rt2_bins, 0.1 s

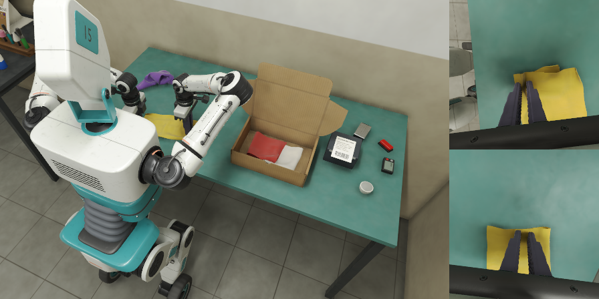R 426 -68 15, 0 0 -100, -100 -7 0, 14. L 343 125 14, 0 0 -100, 98 18 0, 11. Base. Camera -360 -579 1018, 58 25 -77, 40 -91 1

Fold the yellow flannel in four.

0 128 128 128 128 128 128 227 127 128 128 128 127 128 240 128 128 128
